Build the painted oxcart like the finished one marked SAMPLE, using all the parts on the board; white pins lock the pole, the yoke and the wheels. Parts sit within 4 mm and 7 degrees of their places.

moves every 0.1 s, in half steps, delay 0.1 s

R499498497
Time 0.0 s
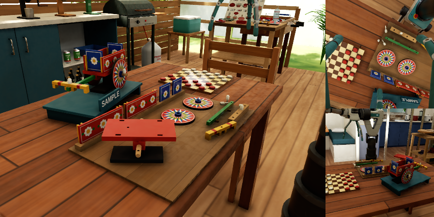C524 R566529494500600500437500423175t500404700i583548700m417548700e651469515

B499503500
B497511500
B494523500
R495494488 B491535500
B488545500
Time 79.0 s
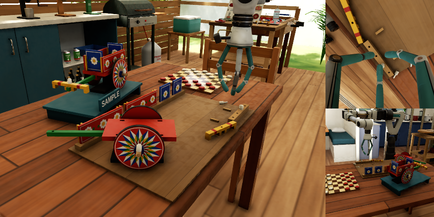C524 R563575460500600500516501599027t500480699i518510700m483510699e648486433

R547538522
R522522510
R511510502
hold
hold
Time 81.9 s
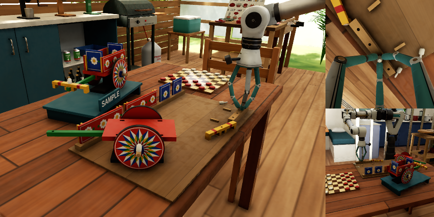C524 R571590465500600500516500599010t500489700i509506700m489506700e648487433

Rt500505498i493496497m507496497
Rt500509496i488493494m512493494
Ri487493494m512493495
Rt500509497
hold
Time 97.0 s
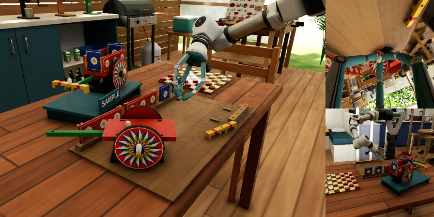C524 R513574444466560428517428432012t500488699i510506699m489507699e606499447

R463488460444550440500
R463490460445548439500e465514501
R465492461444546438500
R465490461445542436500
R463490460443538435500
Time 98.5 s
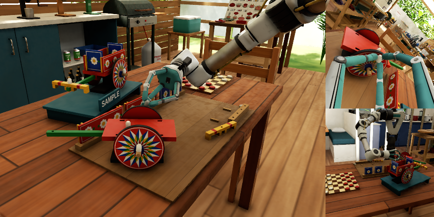C524 R488571419458515410410483539012t500488699i510506699m489507699e585510444

hold
hold
hold
hold
R501500498
R501504498500500500500i492494496
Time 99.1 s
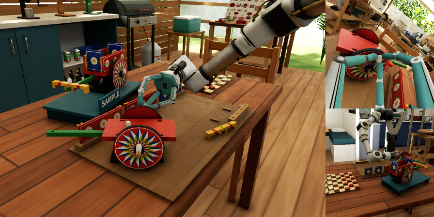C524 R487572417458514410409488541012t500488699i510506699m489507699e584511444

R499510497
R499512497498500499500
R499512497
R499508497
hold
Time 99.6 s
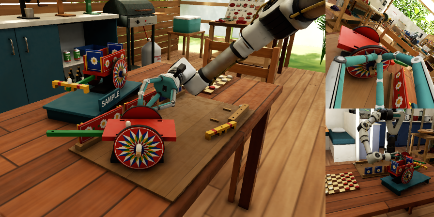C524 R487575418458513410409489541012t500488699i510506699m489507699e582514443

R499502497501500498500
hold
R502500497
R502500497
R502500497
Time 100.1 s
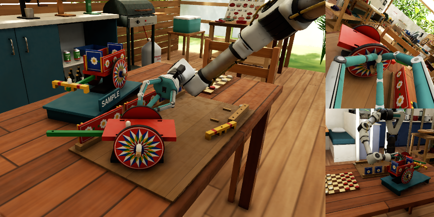C524 R487576418458514410409489541012t500488699i510506699m489507699e582514443

hold
R499500497
R499502497
R501504498
R501504498
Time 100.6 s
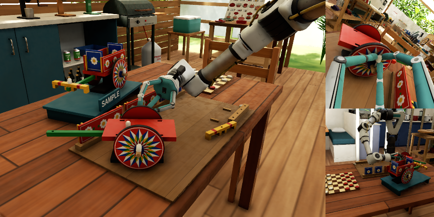C524 R487577418458514410409489541012t500488699i510506699m489507699e581514443

hold
R499500497i492495497m507494497
hold
hold
hold
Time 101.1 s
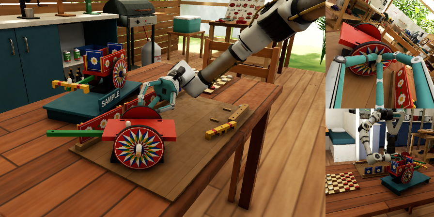C524 R487577418458514410409489541012t500488699i510506699m489506699e581515442

hold
hold
R502498497
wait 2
Rt500503499i496497499m503497499
R500498496t500499500i499500500m500499500
Ri501500500m499500500
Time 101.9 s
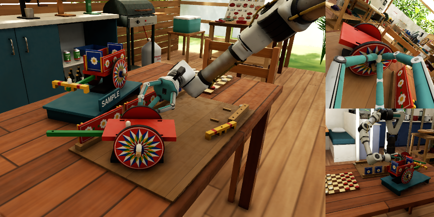C524 R487577418458514410409489541012t500487699i511506699m489507699e581515443

Rt500499500i501501500m499501500
Rm499500500
R499498497t500499500m499500500
R497496501t500498500i502501500m497501500
R496496502
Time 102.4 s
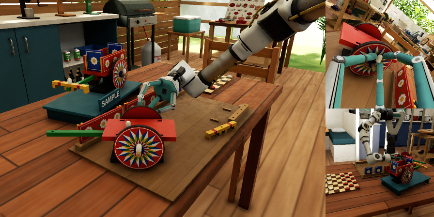C524 R487577418458514410409489541015t500486699i512507699m488507699e581515442

R495494504
R496494502t500499500
Rt500499500i501500500
R500496500t500499500
R502494504
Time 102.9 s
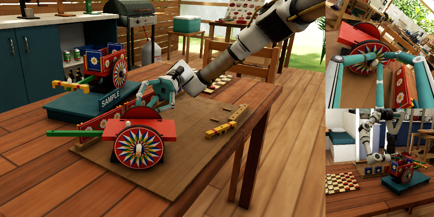C524 R486577419458514410409489541021t500483699i514508699m485509699e580515442

R508490514
R512488523
R515486530
R514488524
R510490515
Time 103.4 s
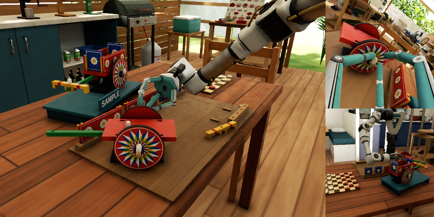C524 R488576423458514410409489541021t500483699i515508699m485509699e580515442

hold
hold
hold
hold
R509496496505498503500t500494500i505503500m494503500
R521492496511498509500t500492500i507504500m493504500
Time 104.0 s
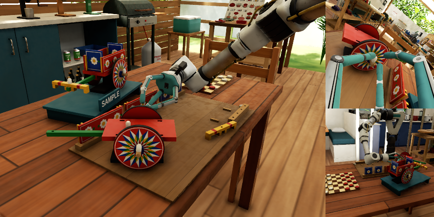C524 R489575425458514410409489541022t500482699i515508699m485509699e580515442

R537490496526494519500
R550488494540490530500i503502500
R554488494558484540500
R552486493568478546500
R552486493572472548500e580434514
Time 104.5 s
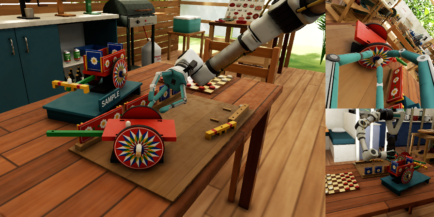C524 R497575425460529413411464529037t500475699i522513699m478512699e595505446

R552488493572466548500e574438508
R552488493570460547500
R552490490571456545500
R552490490568452542500
R550490489568448539500
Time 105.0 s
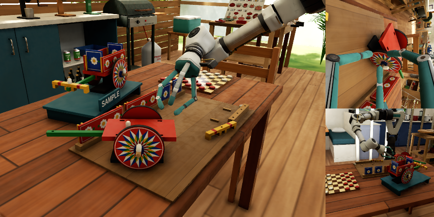C524 R508575424466558426429433480037t500475699i522513699m478512699e610493447

R549492491568444534500
R550494489565440531500
R550494489563436527500
R550496489560434523500
R550496489560430520500
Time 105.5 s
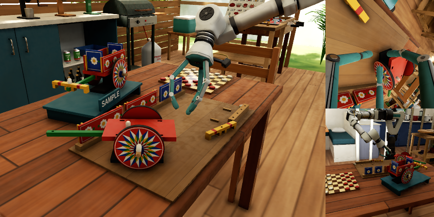C524 R519576424475581447465441427037t500475699i522513699m478512699e621486445

R550498489558428515500e525474493
R550500489556424511500e519474495
R548504488554422506500
R548506488550422501500
R548510488548422497500
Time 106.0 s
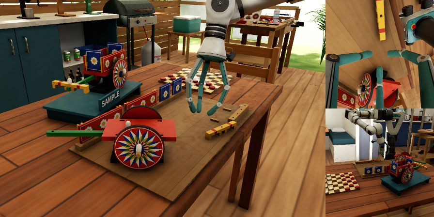C524 R530577424488596474516476404037t500475699i522513699m478512699e624482444

R545516489543426493500
R543522490537432491500
R533526491528450491500
R522526494517468494500
R510518494509484496500
